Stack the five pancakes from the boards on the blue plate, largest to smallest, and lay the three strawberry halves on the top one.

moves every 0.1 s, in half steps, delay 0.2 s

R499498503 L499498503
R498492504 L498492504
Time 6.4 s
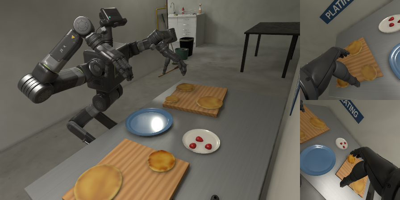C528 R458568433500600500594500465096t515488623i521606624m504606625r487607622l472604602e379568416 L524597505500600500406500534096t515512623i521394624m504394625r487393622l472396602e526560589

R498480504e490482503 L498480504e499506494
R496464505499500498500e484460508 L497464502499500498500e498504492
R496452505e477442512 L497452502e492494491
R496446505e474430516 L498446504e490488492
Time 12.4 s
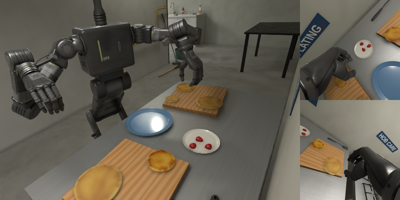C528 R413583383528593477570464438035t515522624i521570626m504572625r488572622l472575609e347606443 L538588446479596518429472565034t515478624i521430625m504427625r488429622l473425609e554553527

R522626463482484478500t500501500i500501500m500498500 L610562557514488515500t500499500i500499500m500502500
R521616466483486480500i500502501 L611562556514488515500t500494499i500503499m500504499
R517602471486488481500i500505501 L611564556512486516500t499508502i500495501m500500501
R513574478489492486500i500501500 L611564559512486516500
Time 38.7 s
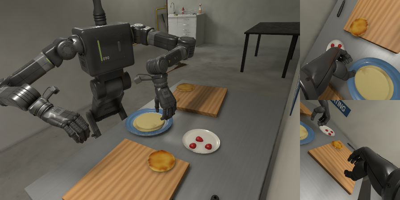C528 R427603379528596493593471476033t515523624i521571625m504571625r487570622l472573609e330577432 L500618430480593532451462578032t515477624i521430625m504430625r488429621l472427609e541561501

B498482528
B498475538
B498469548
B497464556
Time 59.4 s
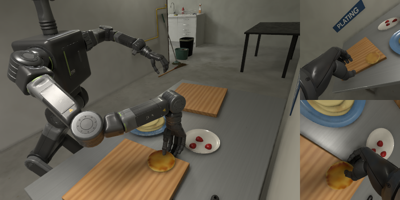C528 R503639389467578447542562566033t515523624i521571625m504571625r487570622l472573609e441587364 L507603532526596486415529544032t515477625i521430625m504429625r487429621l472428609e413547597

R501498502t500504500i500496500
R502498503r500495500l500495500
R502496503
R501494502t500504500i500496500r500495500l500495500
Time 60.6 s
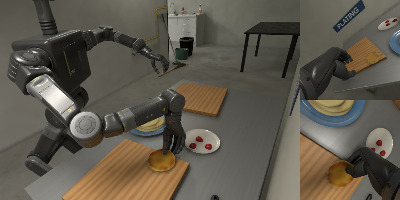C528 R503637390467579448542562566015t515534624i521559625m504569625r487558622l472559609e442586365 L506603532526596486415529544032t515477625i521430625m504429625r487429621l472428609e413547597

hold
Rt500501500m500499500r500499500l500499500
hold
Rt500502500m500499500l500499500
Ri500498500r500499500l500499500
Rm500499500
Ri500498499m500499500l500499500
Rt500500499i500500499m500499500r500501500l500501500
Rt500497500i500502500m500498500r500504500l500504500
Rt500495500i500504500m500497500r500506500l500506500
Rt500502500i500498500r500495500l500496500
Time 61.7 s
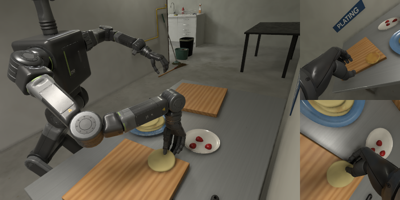C528 R503637390467579448542562566012t515535624i521559625m504566625r487558622l472560609e442586365 L506603532526596486415529544032t515477625i521430625m504429625r487429621l472428609e413547597

Rt500505500i500499500m500495500r500494500l500495500
Ri501500500m500495500r500493499l500494500
Rt500505500i500501500m500495500r500493499l501494500
Rt500505500m500499500
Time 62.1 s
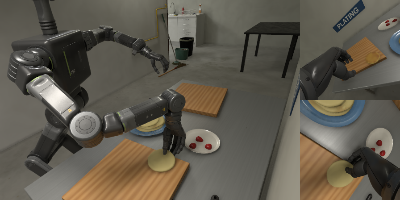C528 R503637390467579448542562566010t515536624i521560626m504561625r487556622l472558609e442586365 L506603532526596486415529544032t515477625i521430625m504429625r487429621l472428609e413547597

Rt500505500r500495500l500494500
Rt500506500r500496500l500495500
Rt500507500
hold
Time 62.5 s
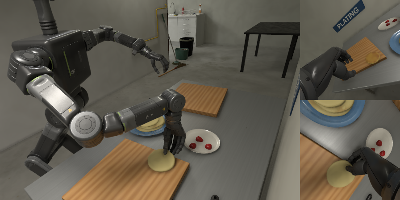C528 R503637390467579448542562567006t515540625i521561626m504560626r487550622l472552610e442586365 L506603532526596486415529544032t515477625i521430625m504429625r487429621l472428609e413547597

Rt500503498i500497499m500498499r500506500l500506500
Rt500504498i500495499m500496499r500504500l500505500
hold
hold
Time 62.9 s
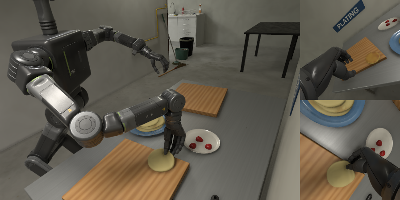C528 R503637390467579448542562566003t515543625i521561626m504561626r487551622l472552610e442586365 L506603532526596486415529544032t515477625i521430625m504429625r487429621l472428609e413547597

R495484491
R491468485
R488454479
R487444482
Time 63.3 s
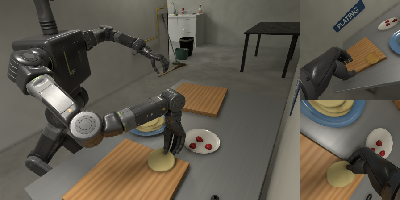C528 R503635389467579448542562567002t515543625i521559626m504560626r487552622l472554610e442585363 L507603532526596486415529544032t515477625i521430625m504429625r487429621l472428609e413547597

R487436482
R488434479
R492458486
hold
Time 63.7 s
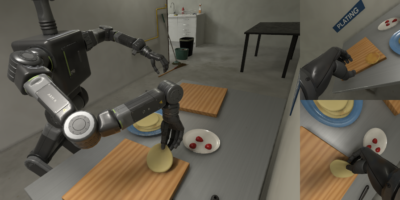C528 R500623385468579447542562566002t515543625i521559626m504558626r487552622l472554610e441581358 L506603532526596486415530544032t515477625i521430625m504429625r487429621l472428609e413547597

hold
hold
hold
R496480498
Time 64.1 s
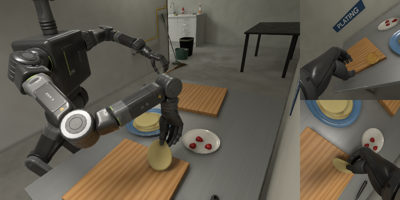C528 R500620384467579448542562566002t515543625i521559626m504558626r487552622l472554610e441580358 L506603532526596486415529544032t515477625i521430625m504429625r487429621l472428609e413547597

R493460497e504472484
R488436503503502498500e504448472
R481426514503504498500e501436467
R473440537505506497500e503446477
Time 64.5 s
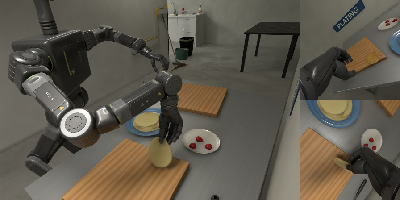C528 R499614384467579448542562567002t515543625i521559626m504558626r487552622l472554610e441575355 L506603532526596486415529544032t515477625i521430625m504429625r487429621l472428609e413547597

R467468562507508496500e502466487
R461488587510512494500e505490501
R456496604512514493500
R451498616514514492500
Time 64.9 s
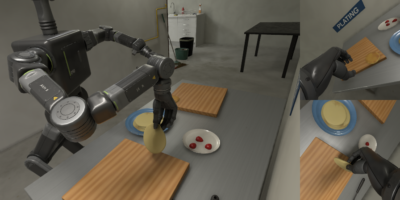C528 R493604394468582453547557567002t515543625i521559626m504558625r487552622l472554610e442567352 L506603532526596486415529544032t515477625i521430625m504429625r487429621l472428609e413547597

R451496619513516490500
R450496617513516490500
R453498611513514490500
R459498598511512491500
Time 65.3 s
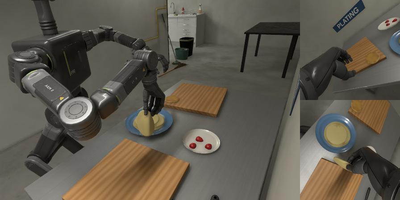C528 R483604420469588464558548566002t515543625i521559626m504558625r487552622l472554610e446572359 L506603532526596486415529544032t515477625i521430625m504429625r487429621l472428609e413547597

R466502579510512494500
R477516558507508496500
R491530547505506497500
R518540545
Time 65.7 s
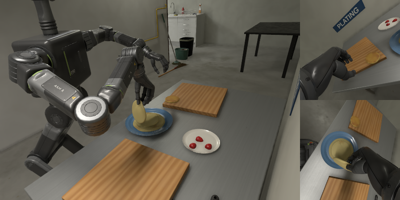C528 R475605441472592473567539563001t515543625i521559625m504558625r487552622l472554610e450577368 L506603532526596486415530544032t515477625i521430625m504429625r487429621l472428609e413547597

R542550550
R551560549
R547568546
R541572541
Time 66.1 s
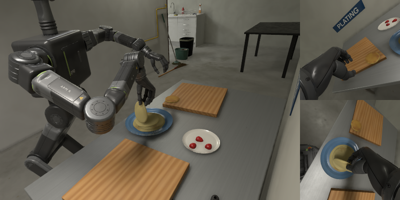C528 R481614451472593475568538563001t515543625i521559625m504558625r487552622l472554610e452581378 L506603532526596486415530544032t515477625i521430625m504429625r487429621l472428609e413547597

R536570532501500497500
R525554522
R514534512
R508516505t500501500i500499500m500499500r500503500l500502500
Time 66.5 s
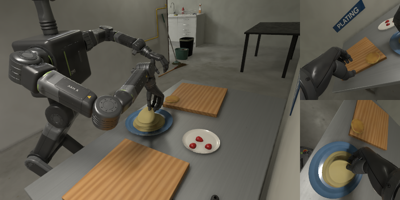C528 R489629460472593475568538563001t515543625i521559625m504558625r487552622l472554610e453586387 L506603532526596486415529544032t515477625i521430625m504429625r487429621l472428609e413547597

R503504501t500495500i500501500m500502500r500507500l500506500
Rt500491500i500502500m500503500r500509500l499508500
Rt500490499r500507500l500506500
Rl500504500
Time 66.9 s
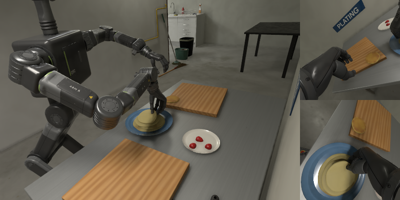C528 R491633462472593475568537563005t515540625i521560626m504559626r487556622l472558610e453587388 L506603532526596486415530544032t515477625i521430625m504429625r487429621l472428609e413547597

Rt500497500
Rt500499500i500501500m500501500r500502500l500502500 L498500497
R503498501t500498500i500503500m500503500r500503500l500503500 L498506489500496496500
R508496505 L497516480497492490500
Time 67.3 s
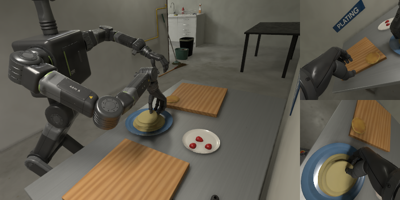C528 R491633462473593475568537563015t515532625i521561626m504561626r487562622l472563610e453587388 L506603532526596486415530544032t515477625i521430625m504429625r487429621l472428609e413547597

R511490510 L497522472494492487500
R511486510 L497524469494492487500
R511484510 L496524467495490484500
R511484510 L496526467495488484500
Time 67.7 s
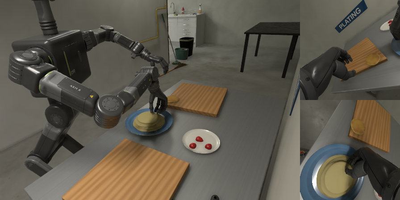C528 R493632463472593475568537563019t515530624i521564626m504564626r487564622l472566610e454585391 L506607528533593485415536539032t515477625i521430625m504429625r487429621l472428609e417547596

R513470513t500495500i500505500m500505500r500505500l501505500 L498530462493488481500e537522487
R519448516t500491500i500508500m500508500r500508500l501509500e521466523 L499542449492484475500e558540479
R521428511502502499500e524456516 L498544443491482473500e566554469
R514416489504504495500 L497532453493486476500
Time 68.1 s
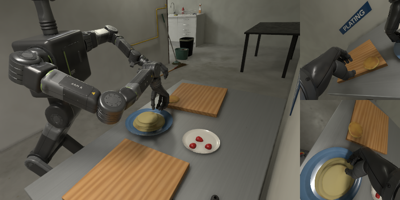C528 R496627466472593475568537563024t515528624i521567626m504567626r487567622l472569610e457581394 L507614521546587485418549529032t515477625i521430625m504429625r487429621l472428609e426552593

R505414457505508492500 L496520470495492484500
R491424419508514490500 L496506486
R484438388511518487500 L497500495
R481462369511518487500
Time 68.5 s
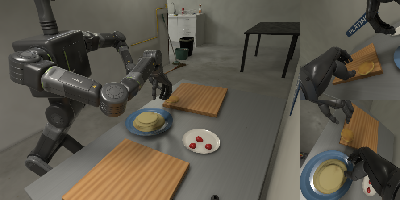C528 R499610462475595479572533561036t514521624i521572626m504572626r487572622l473575610e458575386 L507620512559579485423561519032t515477625i521430625m504429625r487429621l472428609e434559588

R481484364511518487500
R481494364511518487500 L500498500500498500500
R480498363510518485500
R479498365508518486500 L497498499
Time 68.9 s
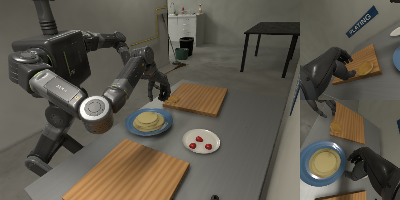C528 R495603435484598490583519552036t514521624i521572626m504572626r487572622l473575610e444577359 L507621512559579485423561519032t515477625i521430625m504429625r487429621l472428609e434560588

R480498363507518484500e387482398
R480498363507518484500
R478500364507518484500
R481500364507518484500
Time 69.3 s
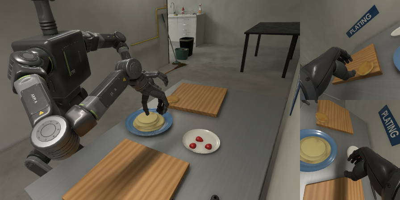C528 R492603406495600497591506541036t514521624i521572626m504572626r487572622l473575610e419574337 L507621512560579486423561519032t515477625i521430625m504429625r487429621l472428609e434560588

R483500368506518482500
R482498378504516484500
R485498394503514486500
R490498426502510492500
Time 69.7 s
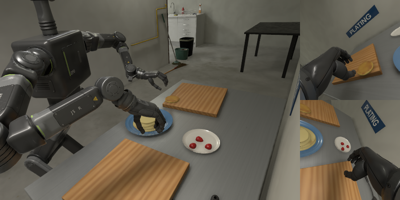C528 R488603377507600502595492529036t514521624i521572626m504572626r487572622l473575610e393562326 L507620512560579486423561519032t515477625i521430625m504429625r487429621l472428609e434560588

R496500458501506495500
R499500482
hold
hold
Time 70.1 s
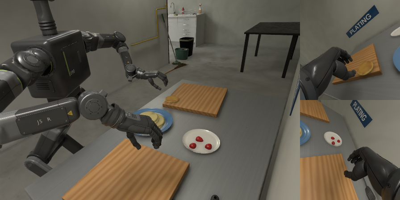C528 R486603363514599503596486522036t514521624i521572626m504572626r487572622l473575610e385555324 L506620512560579486423561519032t515477625i521430625m504429625r487429621l472428609e434560588

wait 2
R501498502 L501500502
R502498503 L502500503
hold
L501500502
